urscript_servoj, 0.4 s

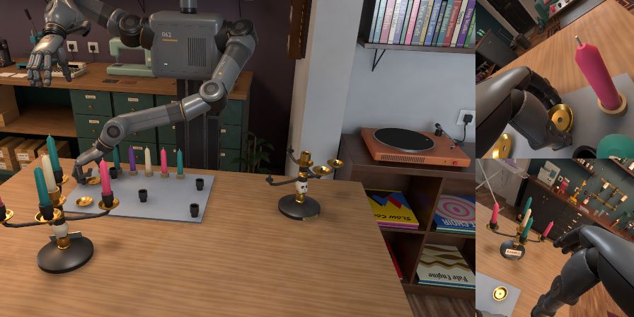R joints 47 118 -45 139 74 -41 66, 522 -299 1254, 15 13 -98, 99 -8 14, 96, tips 17 -13 122, 29 106 123, 6 107 125, -18 107 121. L joints 55 -3 -81 63 45 -38 14, 465 -274 884, 0 -2 -100, -34 94 -2, 47, tips 17 -7 123, 26 -71 125, 6 -70 125, -13 -40 66. Torso joints 795. Camera 1568 350 1557, -89 -8 -44, -11 99 3
servoj([0.8240, 2.0675, -0.7792, 2.4223, 1.2855, -0.7176, 1.1497]) # right
rq_move(0) # right
set_thumb([0.017, -0.013, 0.122]) # right
set_index([0.029, 0.106, 0.123]) # right
set_middle([0.006, 0.107, 0.125]) # right
set_ring([-0.018, 0.107, 0.121]) # right
servoj([0.9560, -0.0539, -1.4140, 1.1027, 0.7933, -0.6668, 0.2508]) # left
rq_move(130) # left
set_thumb([0.017, -0.007, 0.123]) # left
set_index([0.026, -0.071, 0.125]) # left
set_middle([0.006, -0.070, 0.125]) # left
set_ring([-0.013, -0.040, 0.066]) # left
set_torso([0.795])

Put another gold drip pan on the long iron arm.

servoj([0.8239, 2.0657, -0.7789, 2.4204, 1.2863, -0.7185, 1.1482]) # right
servoj([0.9779, -0.0282, -1.4356, 1.1405, 0.7976, -0.6610, 0.2886]) # left
rq_move(172) # left
set_thumb([0.017, -0.018, 0.123]) # left
set_index([0.026, -0.067, 0.124]) # left
set_middle([0.006, -0.068, 0.124]) # left
set_ring([-0.013, -0.040, 0.062]) # left
